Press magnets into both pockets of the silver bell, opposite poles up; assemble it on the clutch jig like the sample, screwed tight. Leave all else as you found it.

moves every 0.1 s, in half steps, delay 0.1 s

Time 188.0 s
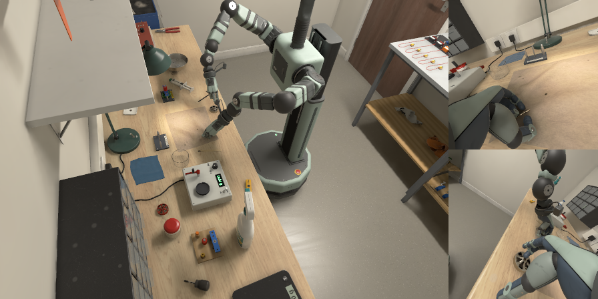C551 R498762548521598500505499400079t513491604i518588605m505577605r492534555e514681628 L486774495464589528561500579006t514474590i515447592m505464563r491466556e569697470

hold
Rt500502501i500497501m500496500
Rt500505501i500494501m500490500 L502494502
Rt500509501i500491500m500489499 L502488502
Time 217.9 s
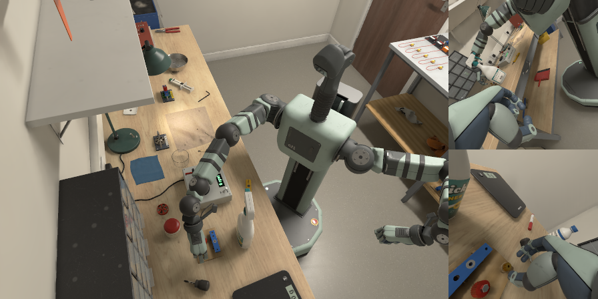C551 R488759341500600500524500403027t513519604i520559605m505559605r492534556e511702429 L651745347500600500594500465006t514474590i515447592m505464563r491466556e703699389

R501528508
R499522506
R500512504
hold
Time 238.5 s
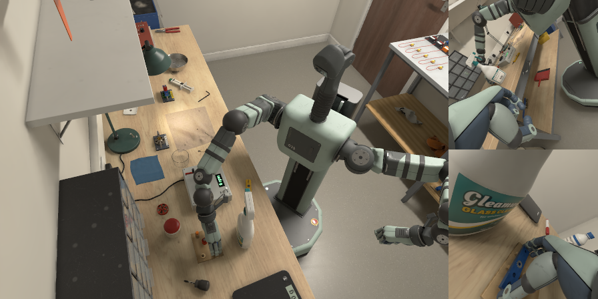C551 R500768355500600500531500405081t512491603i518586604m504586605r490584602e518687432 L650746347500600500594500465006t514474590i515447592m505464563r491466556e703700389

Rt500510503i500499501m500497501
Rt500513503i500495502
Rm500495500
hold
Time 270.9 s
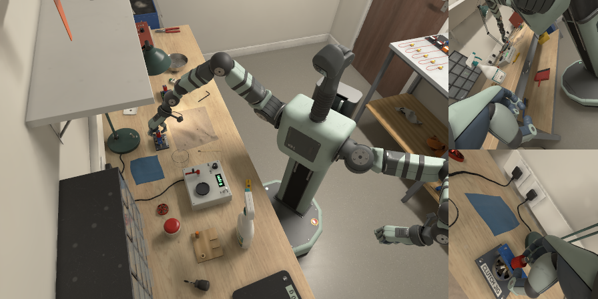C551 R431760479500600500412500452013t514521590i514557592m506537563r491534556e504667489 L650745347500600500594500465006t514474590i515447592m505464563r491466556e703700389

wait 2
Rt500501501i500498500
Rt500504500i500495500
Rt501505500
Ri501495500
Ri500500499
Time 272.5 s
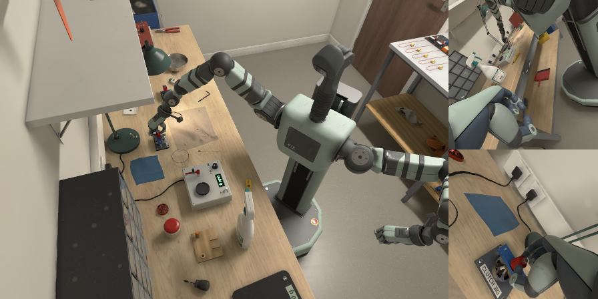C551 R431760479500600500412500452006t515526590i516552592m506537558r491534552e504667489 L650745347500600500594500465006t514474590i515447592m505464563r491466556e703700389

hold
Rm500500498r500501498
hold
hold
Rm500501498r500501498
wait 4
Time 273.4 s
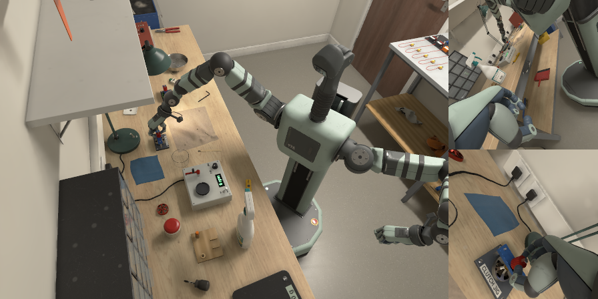C551 R431760479500600500412500452006t515526590i516552592m506538553r491536547e504667489 L650745347500600500594500465006t514474590i515447592m505464563r491466556e703700389

Rt501504498i501496498m500500501r500500501
Rt500498500i500504500m500500502r500500502
Rt499497500i501505500m500500503r500499502
Rt495498500i504503500r500499502
Rt492500500i508499500m500500502
Rt490502500i509497500r500500502
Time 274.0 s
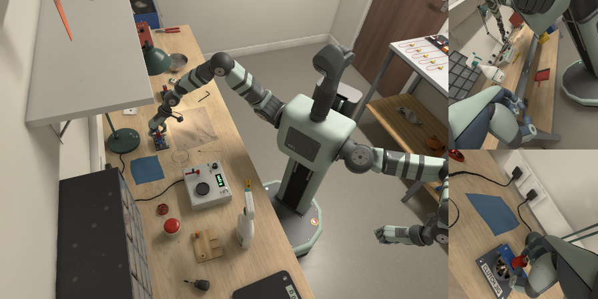C551 R431760479501600500412500452011t513524590i518556592m506538556r491535550e504667489 L650745347500600500594500465006t514474590i515447592m505464563r491466556e703700389

Rt493503500i506496500m500500501
Rt498505499i501494499m500500501
Rt504509498i496490497r500500501
Rt507511497i494489496m500500501
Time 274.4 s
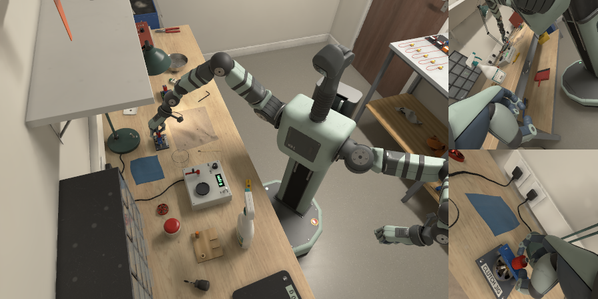C551 R431760479501600500412500452006t505527590i526552592m506538557r491535551e504667489 L650745347500600500594500465006t514474590i515447592m505464563r491466556e703700389

Rt507507498
Rt507507498
Rt508506497i494492495m500500501
Rt508507496i493492494
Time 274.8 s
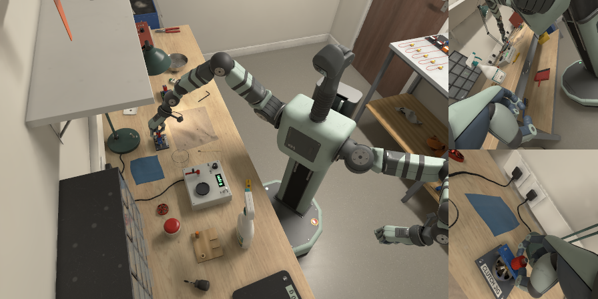C551 R431760479500600500412500452002t507529590i525550593m506538558r491535552e504667489 L650746347500600500594500465006t514474590i515447592m505464563r491466556e703700389

Rt508507496r500500501
Rt508508495i495491494
Rt507509495i496490494
Rt506509495
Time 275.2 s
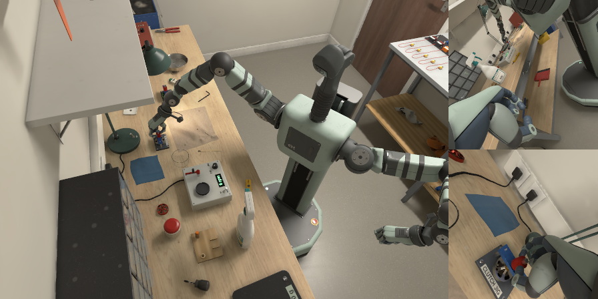C551 R431760479500600500412500452006t513527590i519553593m506538559r491535552e504667489 L650746347500600500594500465006t514474590i515447592m505464563r491466556e703700389

Rt505510496i499489495
Rt501499500i499500499
Rt501497500i499503500
Ri499503499
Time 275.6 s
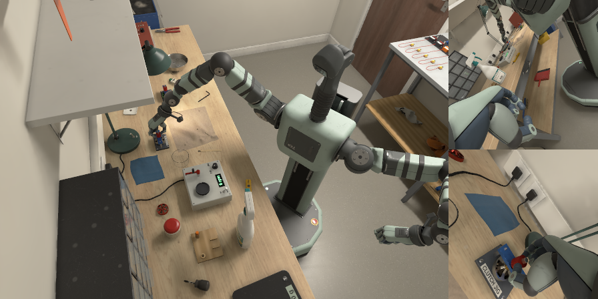C551 R431760479500600500412500452007t518526590i515554593m506538559r491535553e504667489 L650745347500600500594500465006t514474590i515447592m505464563r491466556e703700389

Rt497497500i502502500
Rt492499500i507500500
Rt488501500i511498500
Rt488502500i509496500
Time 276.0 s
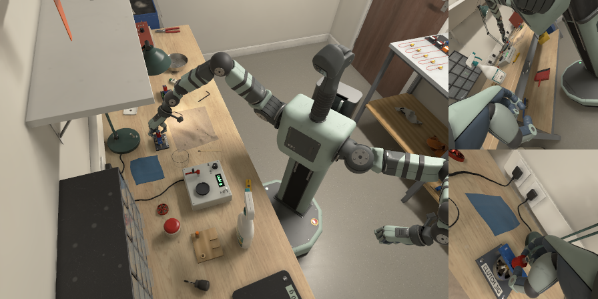C551 R431760479501600500412501452011t513524590i519556592m506538559r491535553e504667489 L650745347500600500594500465006t514474590i515447592m505464563r491466556e703700389

Rt494504500i504494499
Rt501508499i498491498
Rt507511497i495489496
Rt508509498i494491496
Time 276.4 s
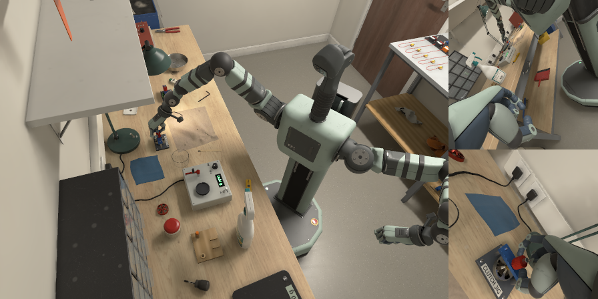C551 R431760479500600500412500452002t506529590i525550592m506538559r491535553e504667489 L650745347500600500594500465006t514474590i515447592m505464563r491466556e703700389

hold
Rt508507497
Rt508507496
Rt508507495i495491494
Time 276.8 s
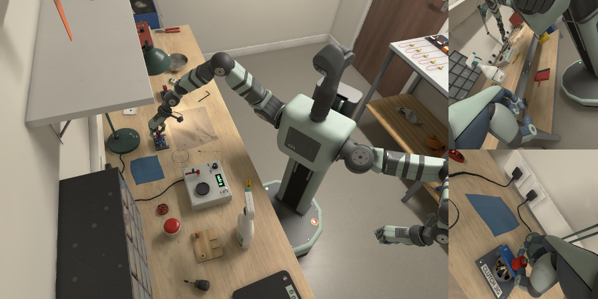C551 R431760479500600500412500452003t508529591i523551593m506538559r491535553e504667489 L650746347500600500594500465006t514474590i515447592m505464563r491466556e703700389

Rt508508495
Ri495490494
Rt506509495
Rt505510495
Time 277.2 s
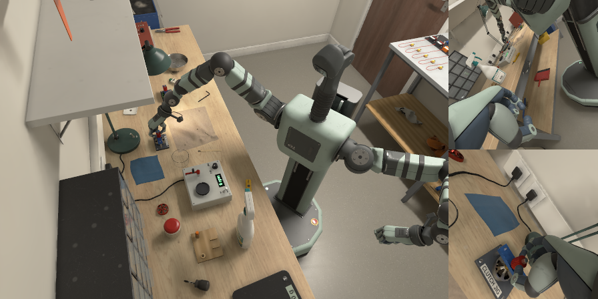C551 R431760479500600500412500452006t514527591i519553593m506538559r491535553e504667489 L650745347500600500594500465006t514474590i515447592m505464563r491466556e703700389

Rt502499500i498499499
Rt501498500i498502499
Rt501497499i498504499
Rt499497499i500503499
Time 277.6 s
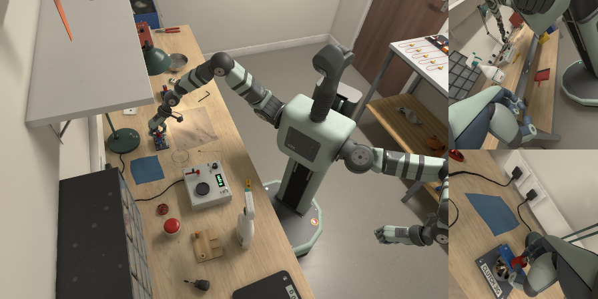C551 R431760479501600500412500452008t517525590i515555592m506538559r491535553e504667489 L650745347500600500594500465006t514474590i515447592m505464563r491466556e703700389

Rt494498500i505501500
Rt489500500i510498500
Rt488502500i511496500
Rt492504500i506495500
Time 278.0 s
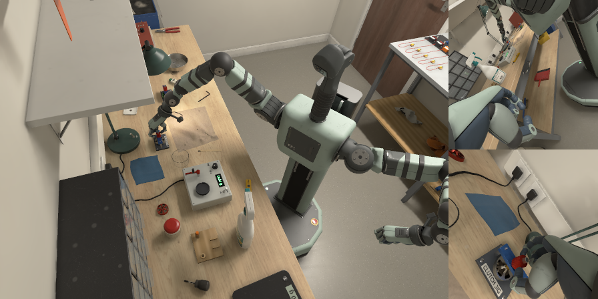C551 R431760479501600500412501452011t512523590i519556592m506538559r491535553e504667489 L650745347500600500594500465006t514474590i515447592m505464563r491466556e703700389

Rt499507499i500493498
Rt505510498i495490497
Rt507511497i494489496
Rt507507498i494491496
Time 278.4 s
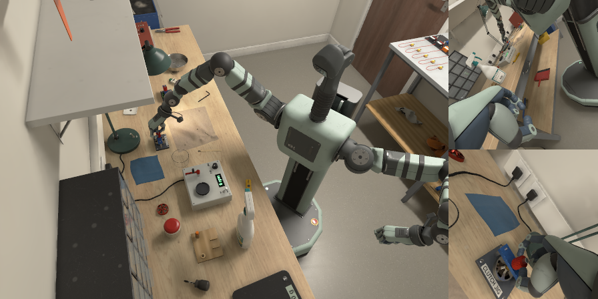C551 R431760479500600500412500452002t506529590i525550592m506538559r491535553e504667489 L650746347500600500594500465006t514474590i515447592m505464563r491466556e703700389

Rt507507497
Rt508506496
Rt508507496i495491494
Rt508508495i495491494
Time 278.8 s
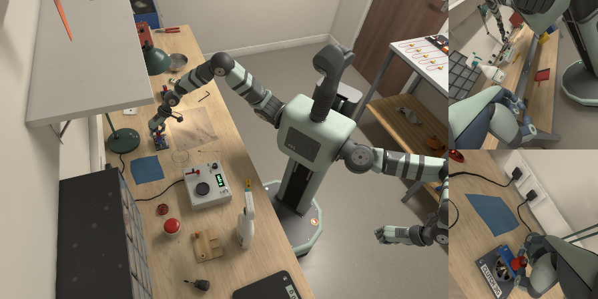C551 R431760479500600500412500452004t509528591i523551593m506538559r491535553e504667489 L650746347500600500594500465006t514474590i515447592m505464563r491466556e703700389

Rt507508495
Rt507509495i496490494
Ri498490495
Rt505510496
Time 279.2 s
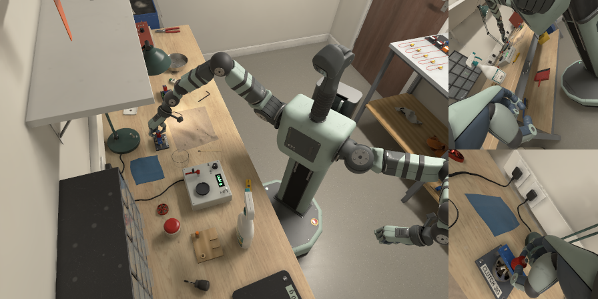C551 R431760479500600500412500452006t514527590i518553593m506538559r491535553e504667489 L650746347500600500594500465006t514474590i515447592m505464563r491466556e703700389

Rt502499500i499501500
Rt502497500i498504500
Rt500496499i498504499
Rt496498500i502502499
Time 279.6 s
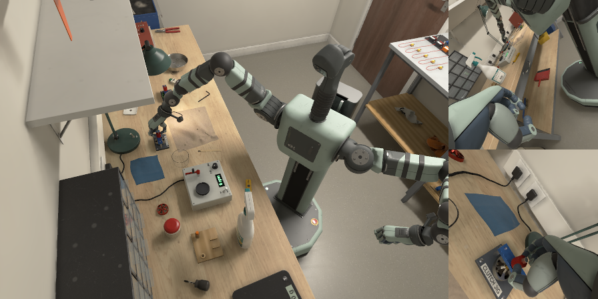C551 R431760479501600500412500452009t518525590i515555593m506538559r491535553e504667489 L650745347500600500594500465006t514474590i515447592m505464563r491466556e703700389

Rt491499500i508499499
Rt488502500i512497500
Rt490503500i509496500
Rt496505500i503494500
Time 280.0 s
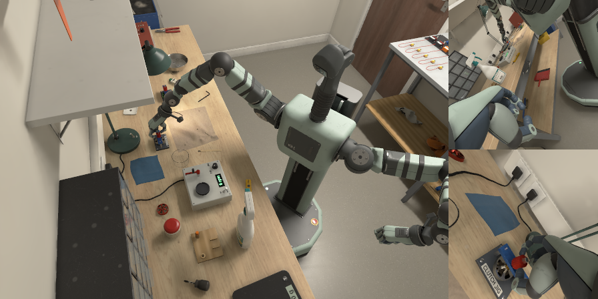C551 R431760479501600500412501452009t508524590i524555592m506538559r491535553e504667489 L650745347500600500594500465006t514474590i515447592m505464563r491466556e703700389

Rt503509499i497491498
Rt507511497i494489496
Rt507508498i494491496
Rt507507497
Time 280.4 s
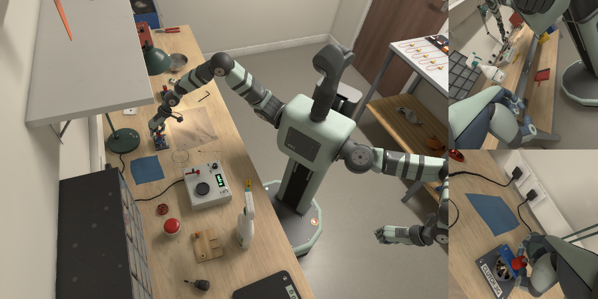C551 R431760479500600500412500452002t507529590i525550592m506538559r491535553e504667489 L650746347500600500594500465006t514474590i515447592m505464563r491466556e703700389

Rt507506497
Rt508507496
Ri495491494
Rt508508495i494491494
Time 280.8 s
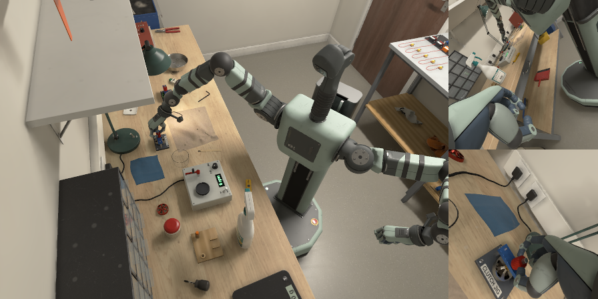C551 R431760479500600500412500452004t510528591i523551593m506538559r491535553e504667489 L650746347500600500594500465006t514474590i515447592m505464563r491466556e703700389

Rt508508495i494491494
Rt507509495
Rt505510495
Rt501499499i498499499
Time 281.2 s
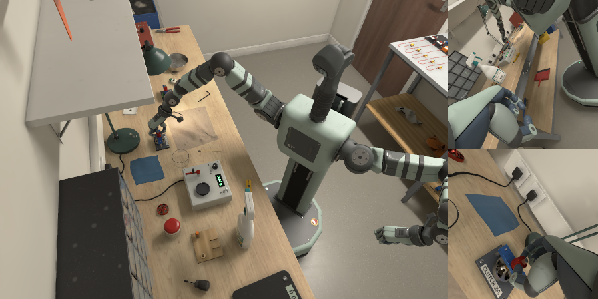C551 R431760479500600500412500452006t517526590i516553593m506538559r491535553e504667489 L650746347500600500594500465006t514474590i515447592m505464563r491466556e703700389

Rt501498499i499502499
Rt501496499i499504499
Rt498497500i501503499
Rt493499501i506501500
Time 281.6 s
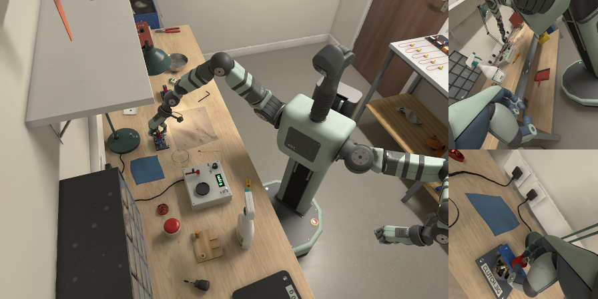C551 R431760479501600500412501452010t518524589i515556592m506538559r491535553e504667489 L650745347500600500594500465006t514474590i515447592m505464563r491466556e703700389

Rt488501501i510498500
Rt488503500i510496500
Rt493504500i505495500
Rt500507498i499492498
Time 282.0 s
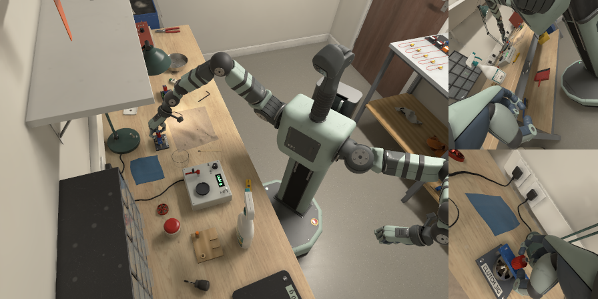C551 R431760479501600500412501452008t506525590i525554592m506538559r491535553e504667489 L650745347500600500594500465006t514474590i515447592m505464563r491466556e703700389

Rt506510497i495489496
Rt507511497i494489496
Rt507507498i495492496
Ri494492496
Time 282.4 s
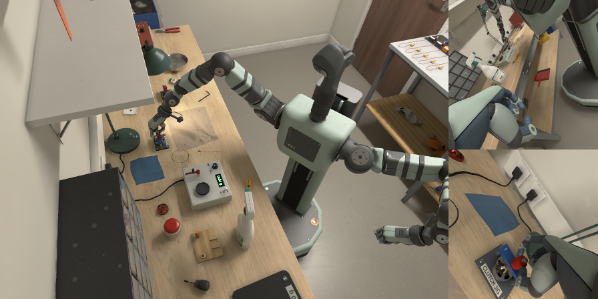C551 R431760479500600500412500452001t507529590i524550592m506538559r491535553e504667489 L650746347500600500594500465006t514474590i515447592m505464563r491466556e703700389

Rt508506497i494492495
Rt508507496
Rt508508495i495491494
Rt508508495
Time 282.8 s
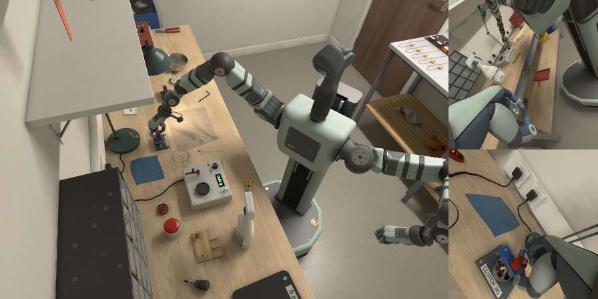C551 R431760479500600500412500452004t510528591i521551593m506538559r491535553e504667489 L650746347500600500594500465006t514474590i515447592m505464563r491466556e703700389

Rt507509495
Rt506510496i499490495
hold
Rt502498500i498501500
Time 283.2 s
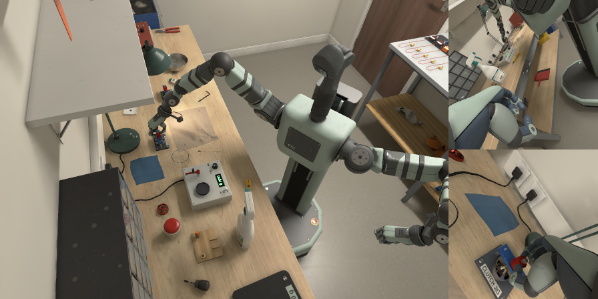C551 R431760479500600500412500452006t516527590i516553593m506538559r491535553e504667489 L650745347500600500594500465006t514474590i515447592m505464563r491466556e703700389

Rt501496499i498504499
Rt500496499i499504499
Rt495498500i504502499
Rt490500500i509499500
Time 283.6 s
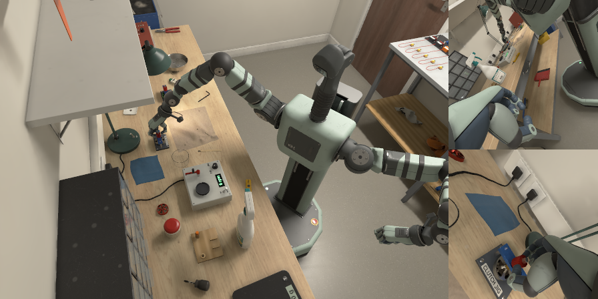C551 R431760479501600500412501452011t517523590i514556592m506538559r491535553e504667489 L650745347500600500594500465006t514474590i515447592m505464563r491466556e703700389

Rt487502500i511496500
Rt491503500i508495500
Rt497506500i501493499
Rt504509498i496491497
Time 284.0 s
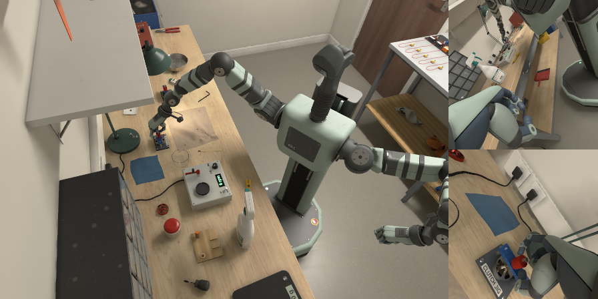C551 R431760479501600500412500452007t505525590i526553592m506538559r491535553e504667489 L650745347500600500594500465006t514474590i515447592m505464563r491466556e703700389

Rt507511497i494489496
Rt508507498i495492496
hold
Rt508506497i494492495
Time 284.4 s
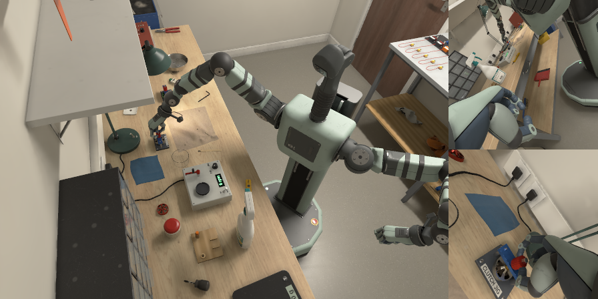C551 R431760479500600500412500452002t507529590i524550592m506538559r491535553e504667489 L650746347500600500594500465006t514474590i515447592m505464563r491466556e703700389

R502502502t508507496
Rt508507496i494492495
Rt508508495
Rt507509495
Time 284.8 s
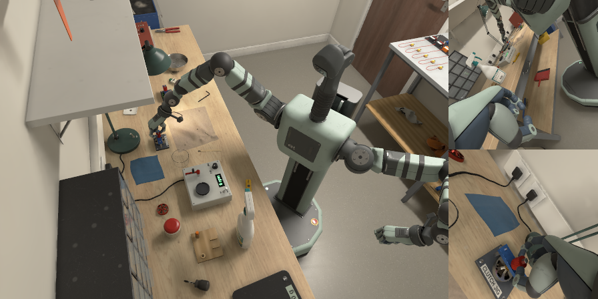C551 R431760479500600500412500452004t511527591i521551593m506538559r491535553e504667489 L650746347500600500594500465006t514474590i515447592m505464563r491466556e703700389

Rt506509495i498490495
hold
Rt502499500i498500500
Rt501497500i498503500
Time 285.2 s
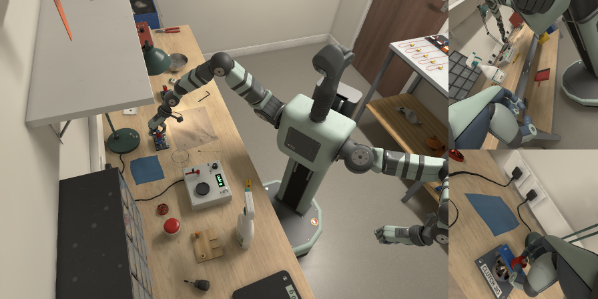C551 R431760479500600500412500452006t517526590i516553592m506538559r491535553e504667489 L650745347500600500594500465006t514474590i515447592m505464563r491466556e703700389

Rt501497500i499504500
Rt497498499i501503499
Rt492499500i507500499
Rt488501500i511497500
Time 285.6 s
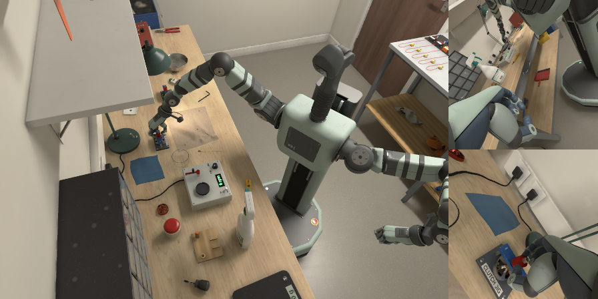C551 R431760479501600500412501452011t517524590i515556592m506538559r491535553e504667489 L650745347500600500594500465006t514474590i515447592m505464563r491466556e703700389

Rt489502500i510496500
Rt494505500i504495500
Rt502508499i498492498
Rt506511497i494489496
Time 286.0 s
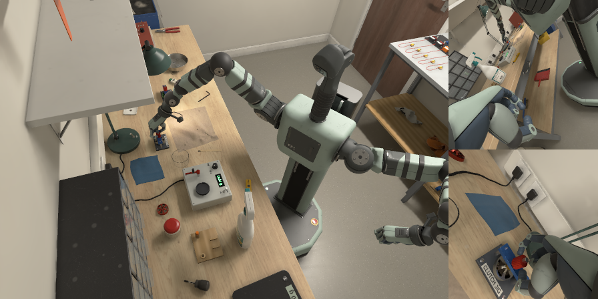C551 R431760479501600500412500452006t505527590i526552592m506538559r491535553e504667489 L650745347500600500594500465006t514474590i515447592m505464563r491466556e703700389

Rt508508498
hold
Rt507506497i494491495
Rt508506496
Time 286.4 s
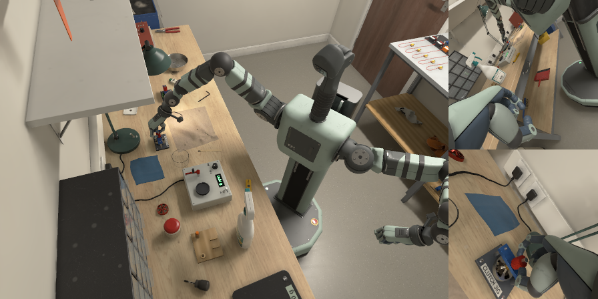C551 R431760479500600500412500452002t508529591i525550593m506538559r491535553e504667489 L650746347500600500594500465006t514474590i515447592m505464563r491466556e703700389

Rt508507496i494491494
Rt508508495i495491494
Rt507509495i495491494
Rt507509495
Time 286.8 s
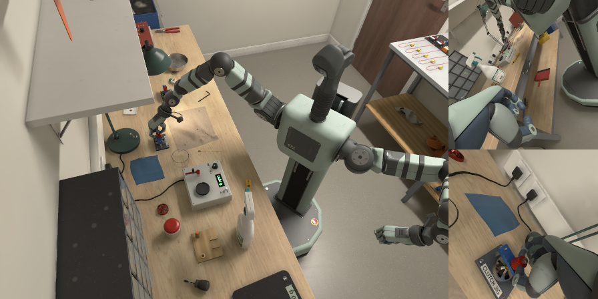C551 R431760479500600500412500452005t512527590i520552593m506538559r491535553e504667489 L650746347500600500594500465006t514474590i515447592m505464563r491466556e703700389

Ri498489495
Rt503499499i498499499
Rt501498499i498501499
Rt501496500i499503499
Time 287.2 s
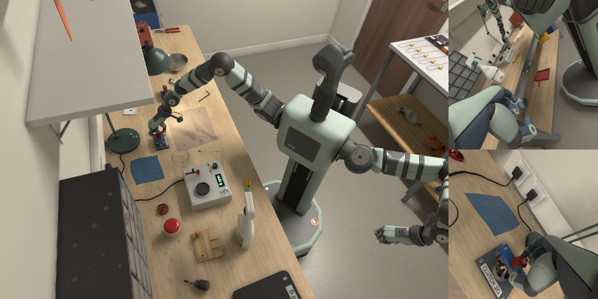C551 R431760479500600500412500452007t517526590i515554593m506538559r491535553e504667489 L650745347500600500594500465006t514474590i515447592m505464563r491466556e703700389

Rt499497500
Rt494499501i505501500
Rt489501500i510499500
Rt488502500i511496500
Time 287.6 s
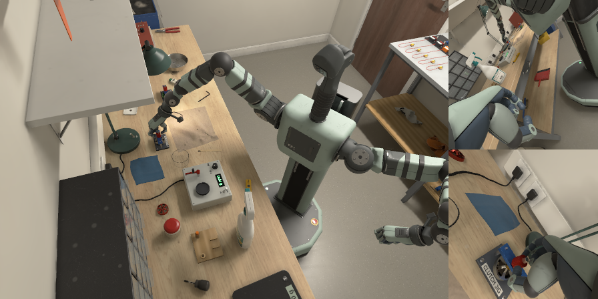C551 R431760479501600500412501452011t516523590i515556592m506538559r491535553e504667489 L650745347500600500594500465006t514474590i515447592m505464563r491466556e703700389

Rt492503500i507495500
Rt499506499i500493498
Rt505510498i495490497
Rt507511497i494489496
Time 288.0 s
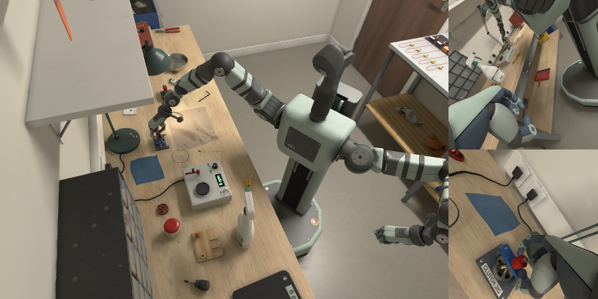C551 R431760479501600500412500452004t506528590i525551592m506538559r491535553e504667489 L650745347500600500594500465006t514474590i515447592m505464563r491466556e703700389

Rt507507498i495491496
Rt507507497i494492495
Rt508507496
Rt508507496
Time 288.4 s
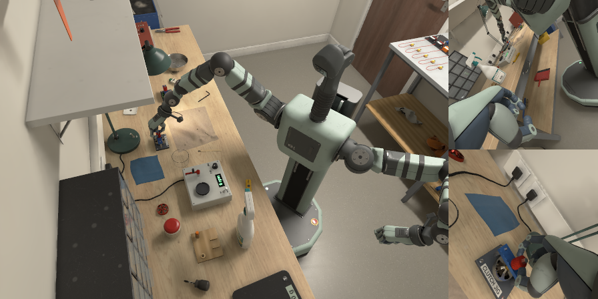C551 R431760479500600500412500452003t508529591i524551593m506538559r491535553e504667489 L650746347500600500594500465006t514474590i515447592m505464563r491466556e703700389

Rt508508495i495491494
Rt507508495
Rt507509495i496490494
Ri497490495
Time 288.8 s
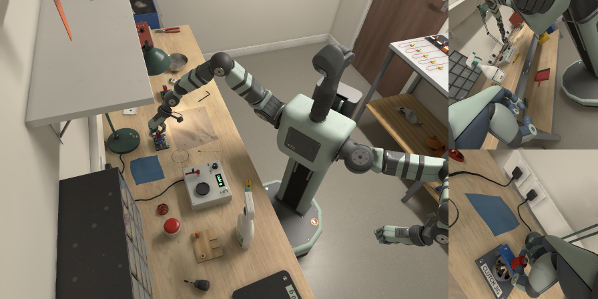C551 R431760479500600500412500452005t513527590i520552593m506538559r491535553e504667489 L650746347500600500594500465006t514474590i515447592m505464563r491466556e703700389

Rt505509496
Rt503498500i498500500
Rt502497500i499503500
Rt500497500i499504500
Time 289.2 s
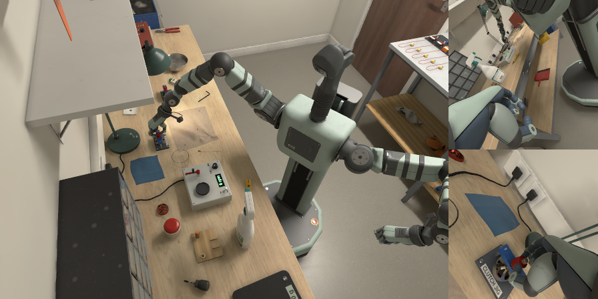C551 R431760479500600500412500452007t517526590i515553592m506538559r491535553e504667489 L650746347500600500594500465006t514474590i515447592m505464563r491466556e703700389

Rt496498499i503503499
Rt491499500i508500500
Rt487501500i511497500
Rt489503500i508495500
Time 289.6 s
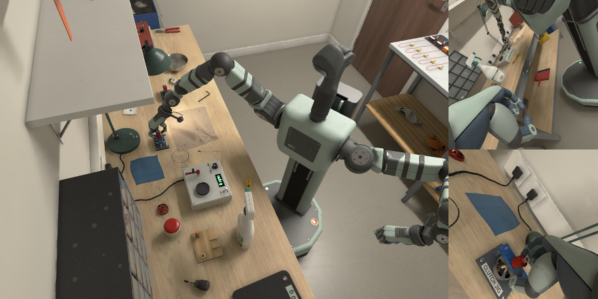C551 R431760479501600500412501452011t512523590i520557592m506538559r491535553e504667489 L650745347500600500594500465006t514474590i515447592m505464563r491466556e703700389

Rt496505500i503494499
Rt503509498i497491497
Rt507511497i494489496
Rt508508498
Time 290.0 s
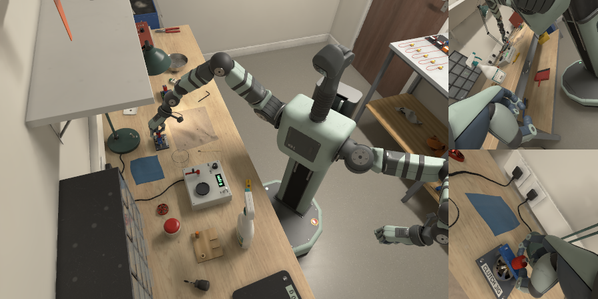C551 R431760479501600500412500452003t505528590i525551592m506538559r491535553e504667489 L650745347500600500594500465006t514474590i515447592m505464563r491466556e703700389

hold
Rt508506497i494491495
Rt508507496i494491494
Rt508507495i494491494
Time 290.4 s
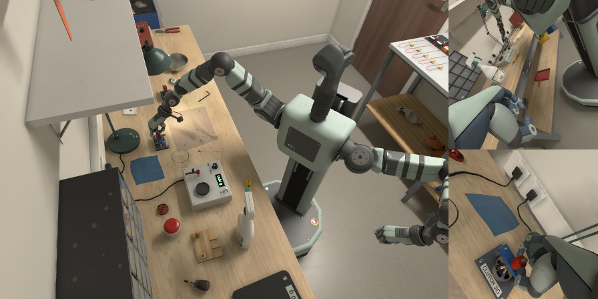C551 R431760479500600500412500452003t509528591i523551593m506538559r491535553e504667489 L650745347500600500594500465006t514474590i515447592m505464563r491466556e703700389

Rt508508495
Rt507509495i496490494
Rt506509495
hold
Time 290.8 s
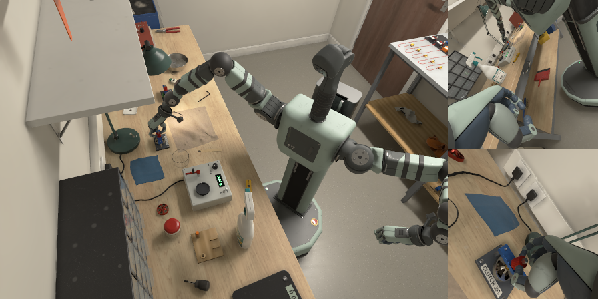C551 R431760479500600500412500452006t514527590i518553593m506538559r491535553e504667489 L650745347500600500594500465006t514474590i515447592m505464563r491466556e703700389

Rt503499500i498499499
Rt502498499i497502499
Rt502497499i498504499
Rt498497499i500503499
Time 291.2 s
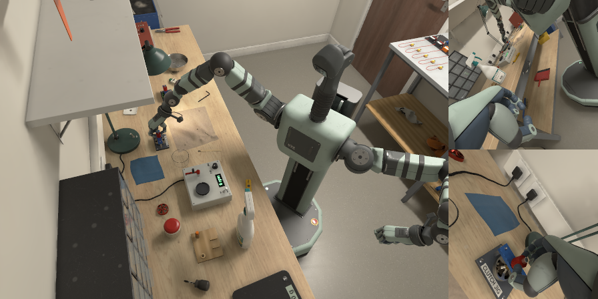C551 R431760479501600500412500452008t517525590i515555592m506538559r491535553e504667489 L650745347500600500594500465006t514474590i515447592m505464563r491466556e703700389

Rt493498501i506501500
Rt488501501i510498500
Rt488502500i510496500
Rt493504500i505495500
